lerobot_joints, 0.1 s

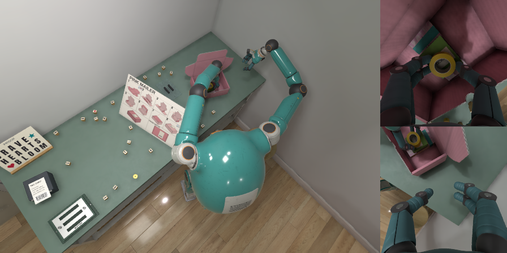R joints 94 80 -49 81 101 -88 49, 595 -340 1016, 23 27 -94, 91 -41 11, 40, tips 0 -29 145, 12 28 147, -12 28 146. L joints 131 4 -128 39 -35 65 -86, 586 -123 849, 6 -6 -100, -67 -74 0, 43, tips 0 30 146, 12 -30 147, -12 -30 146. Torso joints 411. Base. Camera -193 411 2133, 36 -22 -91, -27 -95 12
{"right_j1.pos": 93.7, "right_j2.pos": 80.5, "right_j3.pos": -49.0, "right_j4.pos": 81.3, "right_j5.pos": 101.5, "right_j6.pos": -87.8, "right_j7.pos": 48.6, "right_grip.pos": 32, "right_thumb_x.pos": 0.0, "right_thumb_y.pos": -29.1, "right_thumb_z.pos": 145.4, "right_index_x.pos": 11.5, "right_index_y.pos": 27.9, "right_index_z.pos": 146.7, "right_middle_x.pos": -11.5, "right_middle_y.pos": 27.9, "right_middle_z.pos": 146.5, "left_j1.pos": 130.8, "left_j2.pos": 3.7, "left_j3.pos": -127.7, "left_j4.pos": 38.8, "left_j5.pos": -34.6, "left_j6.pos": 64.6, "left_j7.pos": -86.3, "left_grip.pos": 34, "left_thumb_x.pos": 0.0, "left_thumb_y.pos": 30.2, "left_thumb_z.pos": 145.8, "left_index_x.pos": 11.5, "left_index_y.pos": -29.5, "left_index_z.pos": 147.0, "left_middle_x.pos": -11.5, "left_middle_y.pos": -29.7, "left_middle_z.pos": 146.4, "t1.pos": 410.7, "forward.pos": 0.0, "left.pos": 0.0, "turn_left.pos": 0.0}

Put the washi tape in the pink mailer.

{"right_j1.pos": 93.7, "right_j2.pos": 80.4, "right_j3.pos": -49.0, "right_j4.pos": 81.3, "right_j5.pos": 101.5, "right_j6.pos": -87.9, "right_j7.pos": 48.6, "right_grip.pos": 32, "right_thumb_x.pos": 0.0, "right_thumb_y.pos": -29.4, "right_thumb_z.pos": 145.4, "right_index_x.pos": 11.5, "right_index_y.pos": 28.5, "right_index_z.pos": 146.4, "right_middle_x.pos": -11.5, "right_middle_y.pos": 28.3, "right_middle_z.pos": 146.6, "left_j1.pos": 130.8, "left_j2.pos": 3.8, "left_j3.pos": -127.7, "left_j4.pos": 38.9, "left_j5.pos": -34.6, "left_j6.pos": 64.6, "left_j7.pos": -86.3, "left_grip.pos": 39, "left_thumb_x.pos": 0.0, "left_thumb_y.pos": 33.6, "left_thumb_z.pos": 145.9, "left_index_x.pos": 11.5, "left_index_y.pos": -32.8, "left_index_z.pos": 147.0, "left_middle_x.pos": -11.5, "left_middle_y.pos": -33.9, "left_middle_z.pos": 146.4, "t1.pos": 410.6, "forward.pos": -0.2, "left.pos": 0.0, "turn_left.pos": 0.0}
